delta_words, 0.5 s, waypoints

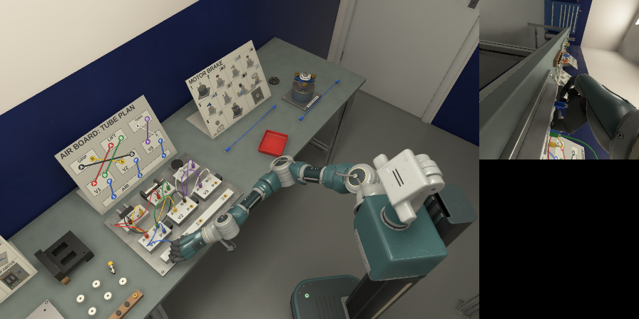R -237 1230 556, -80 51 32, -44 -13 -89, 18, tips 15 24 107, 17 69 108, 7 45 68, -10 41 60, -22 40 55. Base. Camera 2100, 0 79 62, 100 0 0

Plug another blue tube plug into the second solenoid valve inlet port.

R right 48 up 145 near 12 tipnear 2 cw 1 close 1t501501499i500500499m499499507r500499506l501499504 B500500500
